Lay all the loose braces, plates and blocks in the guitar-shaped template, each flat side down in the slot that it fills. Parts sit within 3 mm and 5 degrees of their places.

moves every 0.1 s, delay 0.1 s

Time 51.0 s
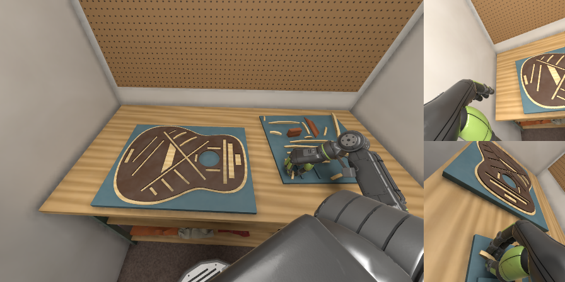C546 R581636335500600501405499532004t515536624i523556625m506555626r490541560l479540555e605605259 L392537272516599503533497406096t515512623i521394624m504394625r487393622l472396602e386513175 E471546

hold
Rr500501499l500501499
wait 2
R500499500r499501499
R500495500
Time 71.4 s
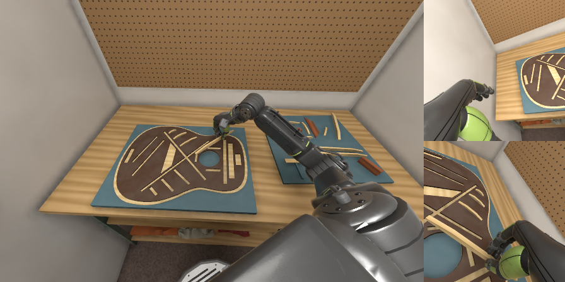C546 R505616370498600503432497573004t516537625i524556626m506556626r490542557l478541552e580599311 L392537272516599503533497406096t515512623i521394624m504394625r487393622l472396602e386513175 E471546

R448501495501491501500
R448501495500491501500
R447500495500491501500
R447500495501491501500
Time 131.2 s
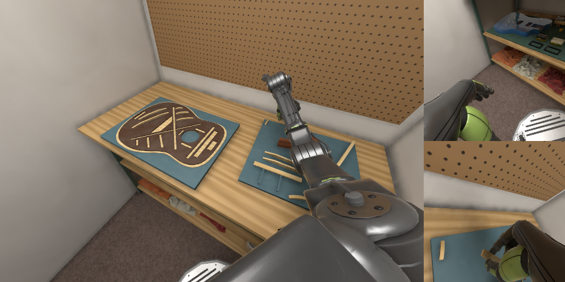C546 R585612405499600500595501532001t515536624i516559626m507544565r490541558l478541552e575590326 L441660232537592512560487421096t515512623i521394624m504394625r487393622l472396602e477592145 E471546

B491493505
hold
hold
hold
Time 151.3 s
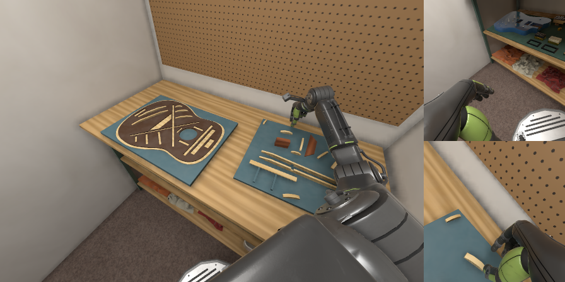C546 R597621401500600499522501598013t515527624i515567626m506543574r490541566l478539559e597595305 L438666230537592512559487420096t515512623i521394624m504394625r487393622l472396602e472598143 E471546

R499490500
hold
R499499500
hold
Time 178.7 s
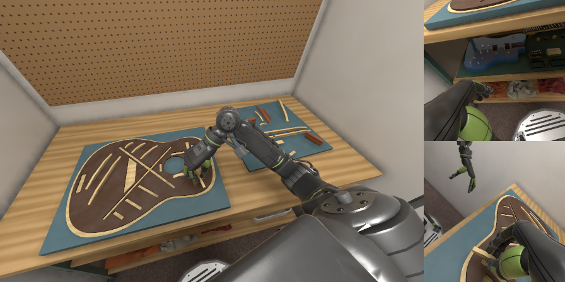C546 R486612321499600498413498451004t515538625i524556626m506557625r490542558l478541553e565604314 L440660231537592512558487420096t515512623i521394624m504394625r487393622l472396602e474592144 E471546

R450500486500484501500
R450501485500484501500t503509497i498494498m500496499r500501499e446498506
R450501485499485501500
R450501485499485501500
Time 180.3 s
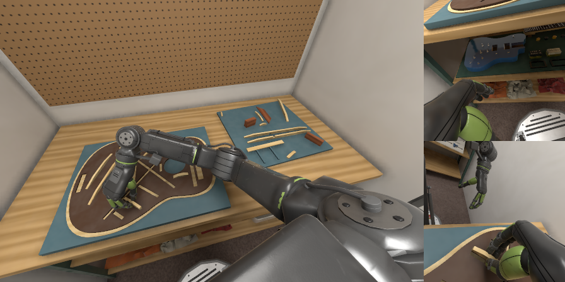C546 R435623306499600497453497412004t515538625i523556626m506557625r490542557l478541553e516591318 L440660231537592512558487420096t515512623i521394624m504394625r487393622l472396602e474592144 E471546

hold
hold
R501501500
R502501500
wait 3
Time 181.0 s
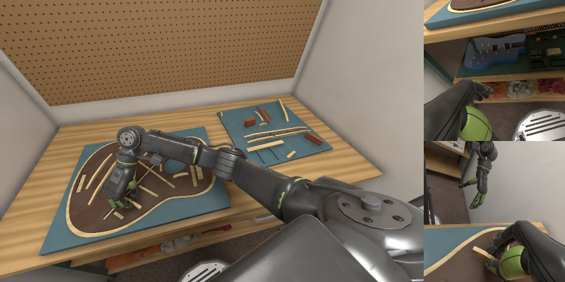C546 R435623306499600497453497412004t515538625i523556626m506557625r490542557l478541553e516591318 L440660231537592512558487420096t515512623i521394624m504394625r487393622l472396602e474592144 E471546

R499502501502500505500
R497504503503499509500
R498505502502499507500
R499504501501500503500
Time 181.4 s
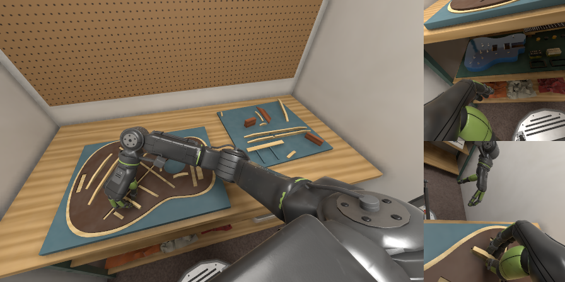C546 R434624307491600499454496411004t515538625i523556626m506557625r490542557l478541553e518592318 L440660231537592512558487420096t515512623i521394624m504394625r487393622l472396602e474592144 E471546

R500504500501502501500
R501504500501503501500
R501503500501498502500
R501502500501495502500
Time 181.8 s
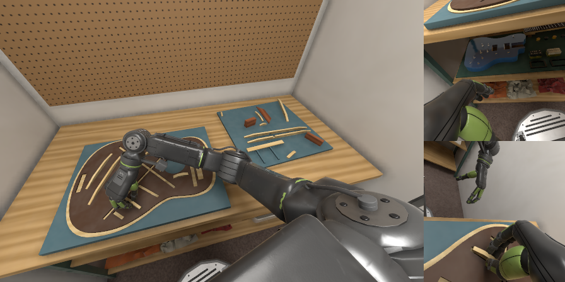C546 R434626307489599501452496412004t515538625i523556626m506557625r490542557l478541553e520594318 L440660231537592512558487420096t515512623i521394624m504394625r487393622l472396602e474592144 E471546

R501502499500499501500
R502502499500504501500
R503501499501503502500
R503501499501499502500
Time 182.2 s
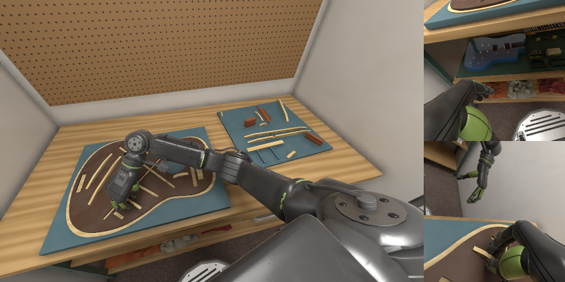C546 R435626306486599502453496412004t515538625i523556626m506557625r490542557l478541553e522595318 L441660231537592512558487420096t515512623i521394624m504394625r487393622l472396602e474592144 E471546

R501502499500497500500t501509497i500495498m500496498
R500503500499497497500
R500502501499500497500
R501501501499503498500
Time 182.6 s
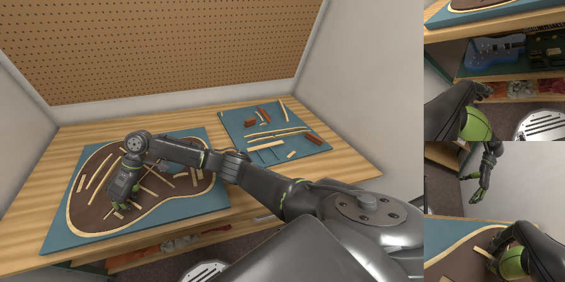C546 R435626306488599501455496411004t515537625i524556625m506557625r490542557l478541553e520594318 L440660231537592512558487420096t515512623i521394624m504394625r487393622l472396602e474592144 E471546

R501501501
R500501500499499499500
hold
hold
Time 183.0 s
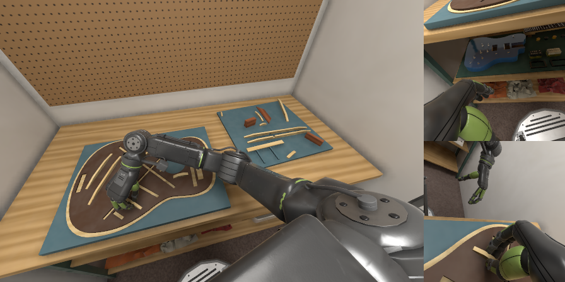C546 R435627306490599500454495411004t515537625i524556625m506557625r490542557l478541553e519594318 L440660231537592512558487420096t515512623i521394624m504394625r487393622l472396602e474592144 E471546

hold
Rt501504499i499498499m500498499
Rt501500500i500499500m500499500
Rt500498500i500502500m500502500
Rt500496500i500504500m500504500
Rt500493500i500507500m500507500r500500502l500500502
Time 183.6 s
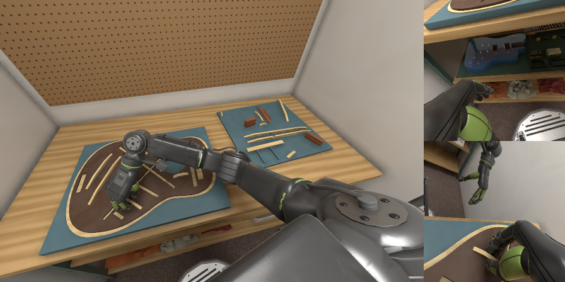C546 R435626306490599500454495411006t515536625i524557626m506557625r490542557l478541553e519594318 L440660231537592512558487420096t515512623i521394624m504394625r487393622l472396602e474592144 E471546

Rt500493500m500505500l500500503
Rt500494500i500503500r500497504l500500503
Rt501495500r500497504
Rt501497500r500498504l500500502
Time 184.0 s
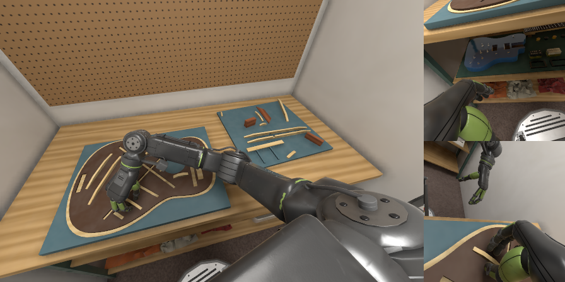C546 R435626306490600500454496411019t515530624i524564626m506564625r490541560l478541555e519594318 L440660231537592512558487420096t515512623i521394624m504394625r487393622l472396602e474592144 E471546

R501499500
R501495500r500500502l500500502
R500490500t500501500r500501502l501498503
R500491500t500503500r500501502
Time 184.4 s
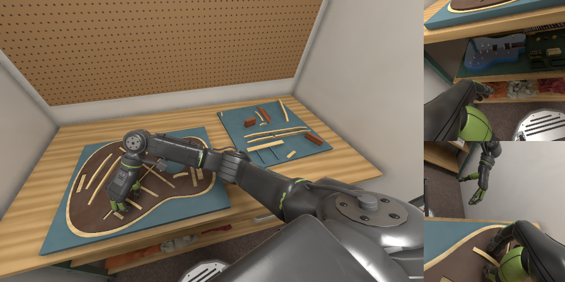C546 R435625306490600500454496411021t515527624i524564626m506564625r490539564l478541557e520594318 L440660231537592512558487420096t515512623i521394624m504394625r487393622l472396602e474592144 E471546

Rl500499501
hold
hold
R502492502500501500500t499500500
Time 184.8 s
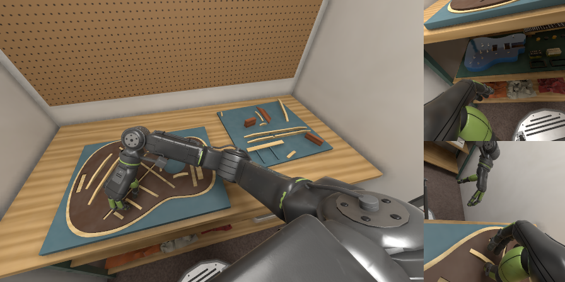C546 R435623306490599500454496411018t516530624i524564626m506564625r490540566l478539560e519593318 L440660231537592512558487420096t515512623i521394624m504394625r487393622l472396602e474592144 E471546

R506484504500503500500
R516480512500507500500
R525482519500511500500
R533487526500515499500
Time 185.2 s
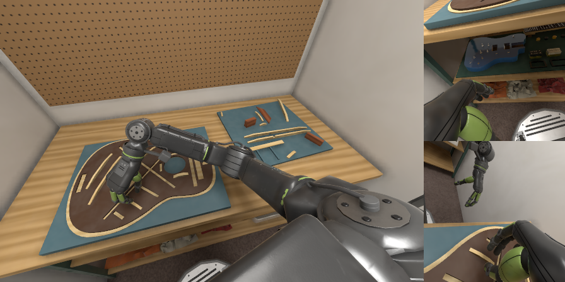C546 R441615311490599501445496416018t515530624i524564626m506564625r490540566l478539560e526592322 L441660231537592512558487420096t515512623i521394624m504394625r487393622l472396602e474592144 E471546

R538494529500517499500
R540498530500518499500
R539500530500518499500
R539500530499518499500
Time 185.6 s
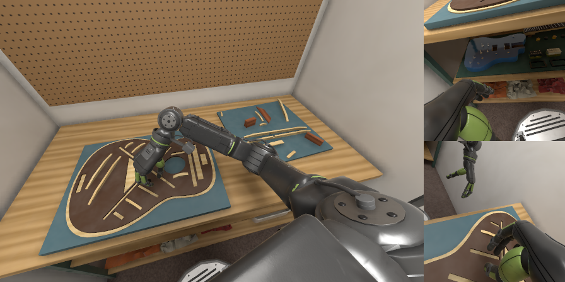C546 R456613323491600504427496431018t515530624i524564626m506564625r490540566l478539560e540593325 L440660231537592512558487420096t515512623i521394624m504394625r487393622l472396602e474592144 E471546

R539501530499518499500
R539501530500518499500
R538501531500518499500
R538501531499518499500
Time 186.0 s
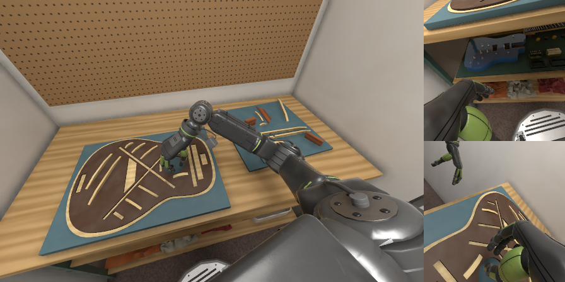C546 R473613336493600505411496454018t515530624i524564626m506564625r490540566l478539560e559593324 L440660231537592512558487420096t515512623i521394624m504394625r487393622l472396602e474592144 E471546

R539501530499518499500
R539501530500518499500
R538501531500518499500
R538501531499519499500
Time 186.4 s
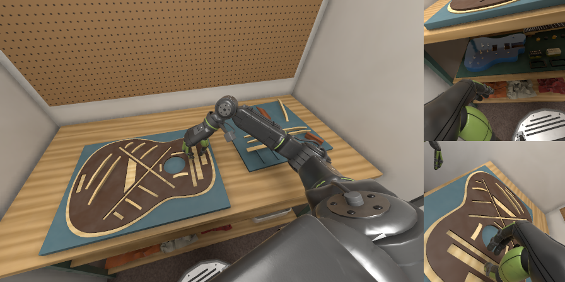C546 R490613350495600505402497480018t515530624i524564626m506564625r490540566l478539560e575591321 L440660231537592512558487420096t515512623i521394624m504394625r487393622l472396602e474592144 E471546

R538501530499519499500
R538501530500518499500
R538501531500518499500
R539501531499518499500
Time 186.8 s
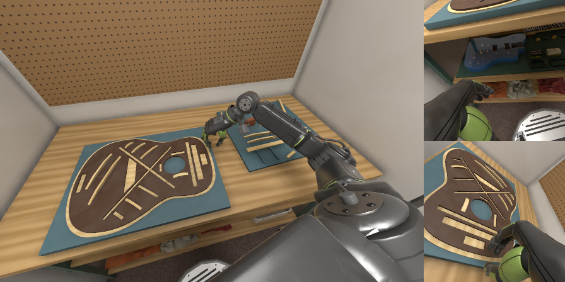C546 R507613363498600505400497508018t515530624i524564626m506564625r490540566l478539560e587587318 L440660231537592512558487420096t515512623i521394624m504394625r487393622l472396602e474592144 E471546

R538500531499518499500
R538500531500518500500
R538501531500518500500
R538501531499518499500
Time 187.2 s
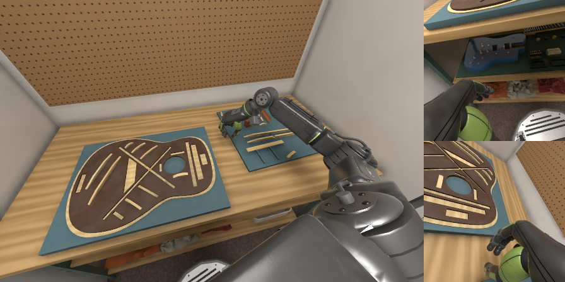C546 R524613377499600504406497535018t515530624i524564626m506564625r490540566l478539560e595582314 L440660231537592512558487420096t515512623i521394624m504394625r487393622l472396602e474592144 E471546

R538501532499518499500
R538500532500518500500
R539500531500519500500e506490500
R539500531500519499500
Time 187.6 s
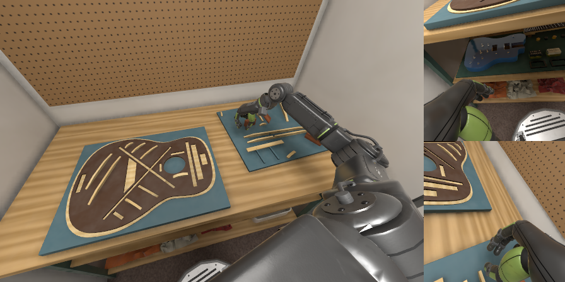C546 R541613390500600502419498559018t515530624i524564626m506564625r490540566l478539560e599579313 L440660231537592512558487420096t515512623i521394624m504394625r487393622l472396602e474592143 E471546

R538500532500518499500
R538501531500518500500
R538501531500518500500
R539502532500518500500
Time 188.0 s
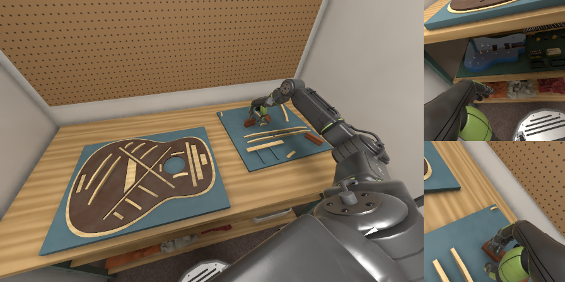C546 R561613406500600501441499581018t515530624i524564626m506564625r490540566l478539560e598576316 L440660231537592512558487420096t515512623i521394624m504394625r487393622l472396602e474592144 E471546

R537504531500518500500
R532509527500516500500
R525513521500513499500
R515516513501507499500
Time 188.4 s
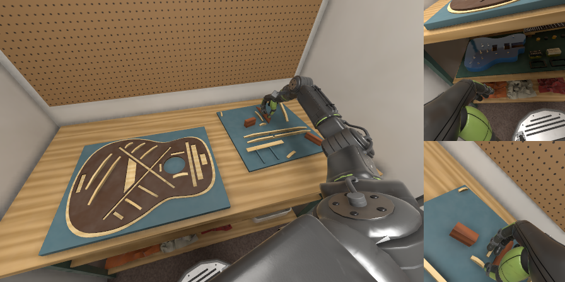C546 R574616416499600500460500592018t515530624i524564626m506564625r490540566l478539560e593575320 L440660231537592512558487420096t515512623i521394624m504394625r487393622l472396602e474592143 E471546

R505515506501503499500
R501509501
hold
R499501500
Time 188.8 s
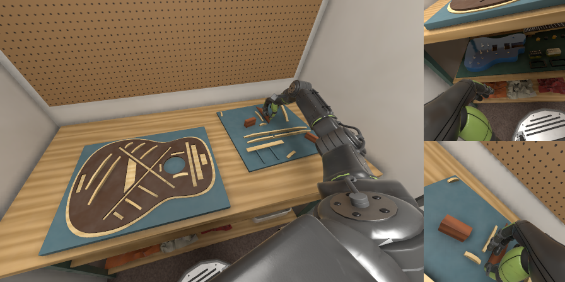C546 R577621418500600500465500594018t515530624i524564626m506564625r490540566l478539560e590576322 L440660231537592512558487420096t515512623i521394624m504394625r487393622l472396602e474592143 E471546

hold
hold
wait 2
R498500499
hold
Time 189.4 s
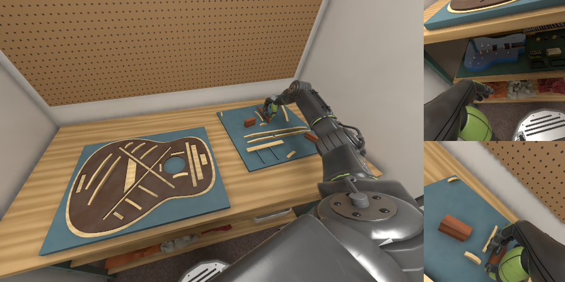C546 R577621419500600500465500593018t515530624i524564626m506564625r490540566l478539560e590576322 L440660231537592512558487420096t515512623i521394624m504394625r487393622l472396602e474592143 E471546

R498500499
R499500500
hold
hold
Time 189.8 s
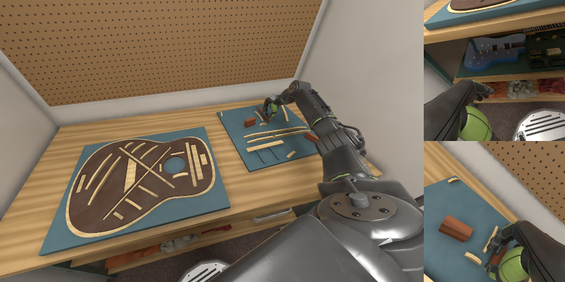C546 R577621419500600500465500594018t515530624i524564626m506564625r490540566l478539560e590576321 L440660231537592512558487420096t515512623i521394624m504394625r487393622l472396602e474592143 E471546

R495505498
R491510497
R490513497500501500500
R492515497
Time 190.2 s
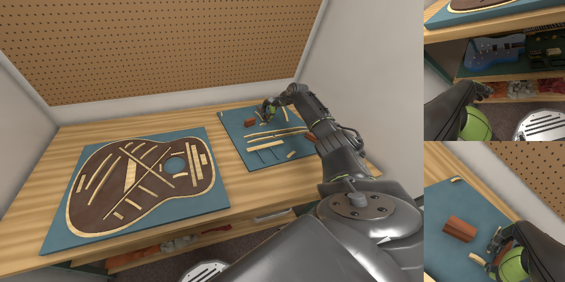C546 R574623418500600500465500594018t515530624i524564626m506564625r490540566l478539560e590577321 L440660231537592512558487420096t515512623i521394624m504394625r487393622l472396602e474592144 E471546

R495516498
R498514499
R500512499
R500509500
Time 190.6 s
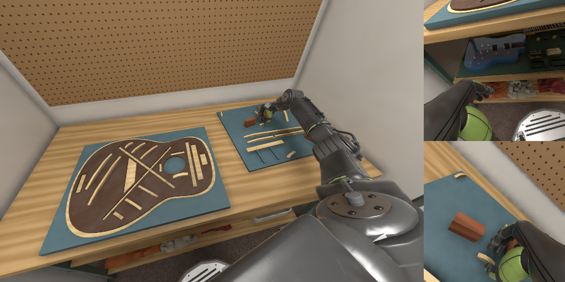C546 R573629417500600500465500594018t515530624i524564626m506564625r490540566l478539560e589580320 L440660231537592512558487420096t515512623i521394624m504394625r487393622l472396602e474592143 E471546

R499505500
hold
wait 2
Rt500505500i500494500m500495500
hold
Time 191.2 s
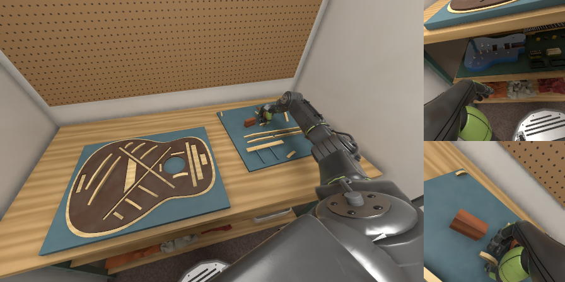C546 R573631417500600500465500594018t515530624i524564626m506564625r490540566l478539560e588581320 L440660231537592512558487420096t515512623i521394624m504394625r487393622l472396602e474592144 E471546

Rt500505500i500494500m500495500
Rt500504500i500494500m500495500
Rt500504500i500494500m500495500
Rt500499500m500497500
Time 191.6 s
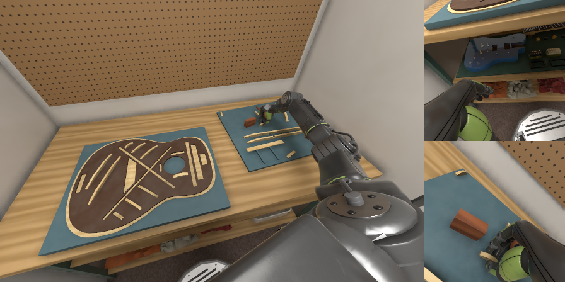C546 R573631417500600500465500594006t515536624i524557626m506558626r490540566l478539560e588581320 L440660231537592512558487420096t515512623i521394624m504394625r487393622l472396602e474592143 E471546

Rt501505498i499497498m500498498
Rt501509497i498497498m500498498r500500497l501500497
R499498500i499498499
R499494500t501509498i499496499m499497499r500500497
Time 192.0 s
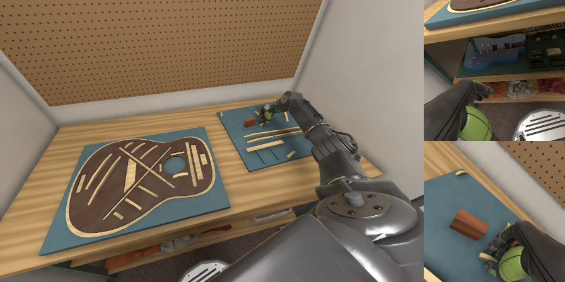C546 R573631417500600500465500594005t515536624i524554625m507556625r490540565l479539559e588581320 L440660231537592512558487420096t515512623i521394624m504394625r487393622l472396602e474592143 E471546

R500488500t501508498r500500497l501500498
R500483499l500500498
R499477499m500496498r500500497l500500498
R499472500
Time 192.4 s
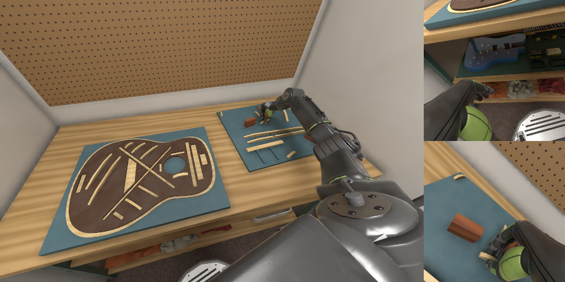C546 R573625417500600500465500594004t515537624i524555626m506557625r491540561l479539555e590578320 L440660231537592512558487420096t515512623i521394624m504394625r487393622l472396602e474592143 E471546

R499472500r499501498l500501498
R499476500
R499482500
R499488499r500501499l500501499
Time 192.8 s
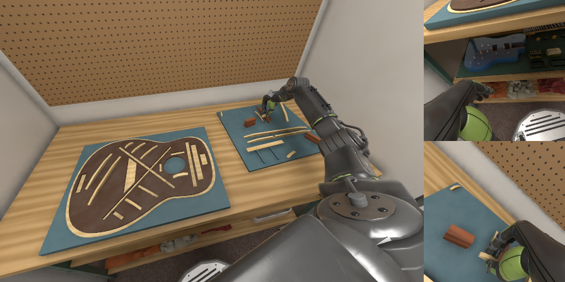C546 R573614417500600501465499594004t515537624i524555626m506556625r490541559l478540553e591575321 L440660231537592512558487420096t515512623i521394624m504394625r487393622l472396602e474592144 E471546

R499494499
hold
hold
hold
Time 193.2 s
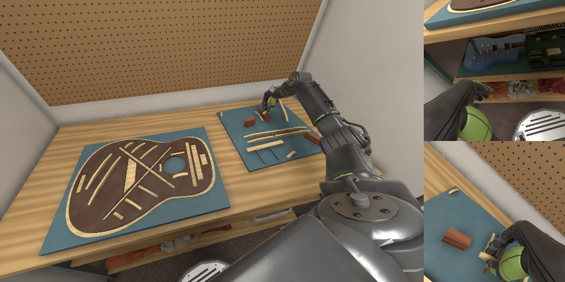C546 R573611417500600500465500594004t515537624i524555626m506556625r490542558l478541552e592574321 L440660231537592512558487420096t515512623i521394624m504394625r487393622l472396602e474592144 E471546

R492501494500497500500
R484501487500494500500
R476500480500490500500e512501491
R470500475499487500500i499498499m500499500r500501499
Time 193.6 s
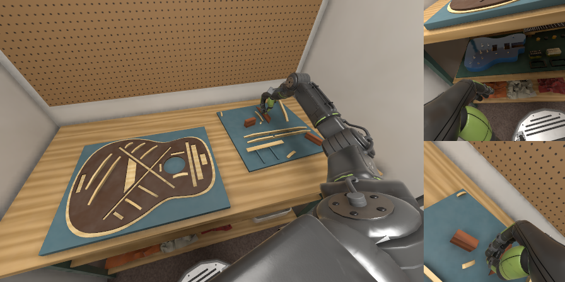C546 R568611414500600501460499592000t515542623i523552625m506553624r490542558l478541552e593575320 L440660231537592512558487420096t515512623i521394624m504394625r487393622l472396602e474592143 E471546

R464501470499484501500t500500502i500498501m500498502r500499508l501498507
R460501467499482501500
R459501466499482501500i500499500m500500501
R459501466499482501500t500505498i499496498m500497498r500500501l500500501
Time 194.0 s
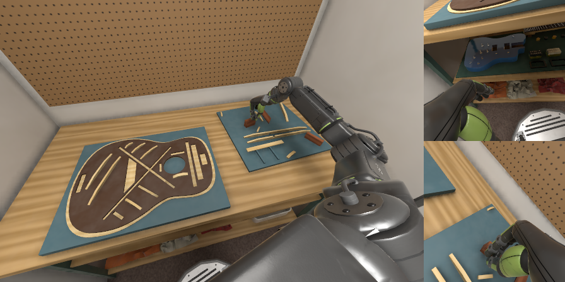C546 R553611401500600500439500579000t515541625i524551626m506552626r490541565l479539559e598576315 L440660231537592512558487420096t515512623i521394624m504394625r487393622l472396602e474592144 E471546

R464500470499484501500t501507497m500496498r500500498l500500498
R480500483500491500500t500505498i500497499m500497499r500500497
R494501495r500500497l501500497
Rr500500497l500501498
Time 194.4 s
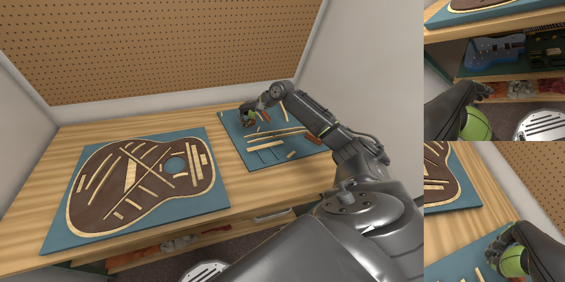C546 R541611391500600500426500567000t515542624i524551625m506551625r490541563l479539557e599577314 L440660231537592512558487420096t515512623i521394624m504394625r487393622l472396602e474592144 E471546

R500501500500500500500r500501498 B500499499
Rl500501499 B499495490
B498486473
B496477456
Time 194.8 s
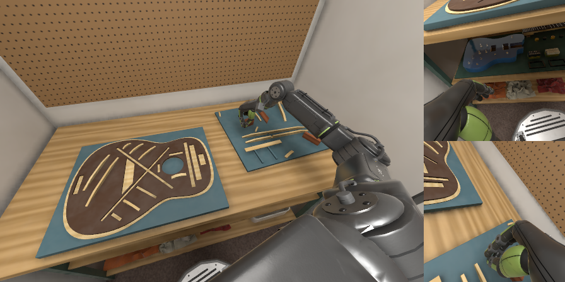C546 R543611391500600500426500568000t515542624i524550625m506551625r490541561l479540555e600577314 L441660232537592511557487419096t515512623i521394624m504394625r487393622l472396602e474592144 E471546

R503501501 B494471445
B494469441
B495471446
B496478458
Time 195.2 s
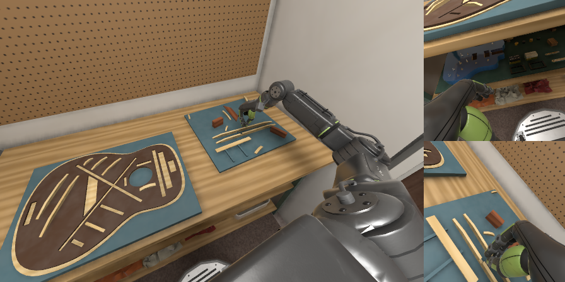C546 R543617390500600500427500569000t515542624i524550625m506551625r490541561l479540555e596583312 L439665232537592511556487418096t515512623i521394624m504394625r487393622l472396602e470597142 E471546

B497487475
hold
hold
hold
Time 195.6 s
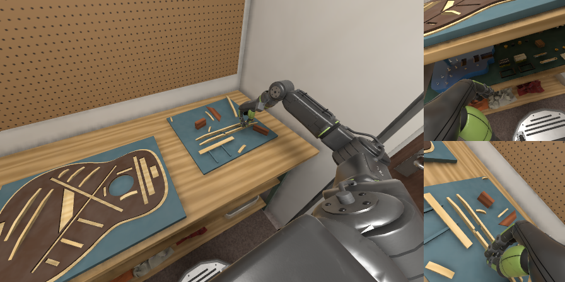C546 R536615391499600500426499567000t515542624i524550625m506551625r490541561l479540555e594582314 L435664232537592511558487419096t515512623i521394624m504394625r487393622l472396602e468596144 E471546

hold
hold
R500501500
hold
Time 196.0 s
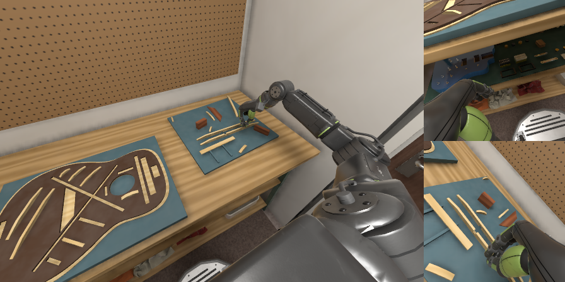C547 R538618389500600500425500566000t515542624i524550625m506551625r490541561l479540555e597585312 L439667228537592512559487420096t515512623i521394624m504394625r487393622l472396602e472599141 E471546

hold
R491500504501497500500t500503499i499499499m500499499
R482501508501493499500t500497500i500504500m500504500r500500502l500500501
R473502513501490498500t500491500i501511501m500510500r500500503l500500502
R465501518502487498500t500488500i501512500m500512500r500501503
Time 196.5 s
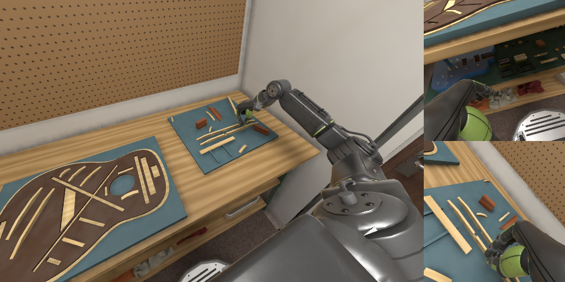C547 R534618391500600501422499563000t515541624i524551625m506552625r490541561l479540555e593586315 L438667228537592512559487420096t515512623i521394624m504394625r487393622l472396602e472599141 E471546

R458500521503484498500i499509500r500500502l500500502
R454501522504483498500r500500502
R453503523504483499500
R454506523504483499500r500499501l500499501
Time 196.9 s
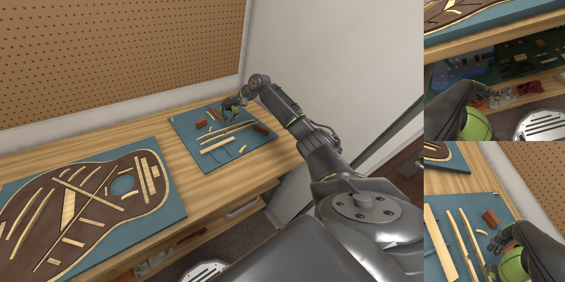C547 R517618399502600505410500543018t515530624i524563625m506564625r490541564l478540558e574587325 L439667228537592512559487420096t515512623i521394624m504394625r487393622l472396602e473599141 E471546

R461512519503486499500
R471517514503489499500r500499501
R484518508502494500500l501500501
R494516503
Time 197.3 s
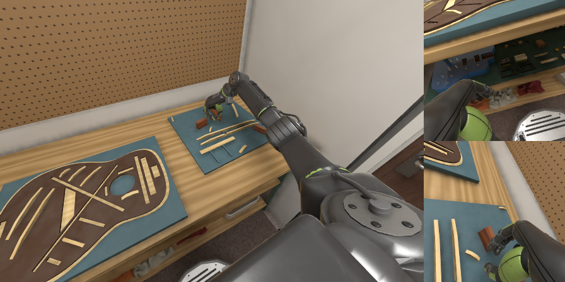C547 R500624408502600509402500521019t515530624i523564625m506564625r490540566l478539559e550582332 L439667228537592512559487420096t515512623i521394624m504394625r487393622l472396602e473599141 E471546

R499510501501500500500
hold
hold
hold
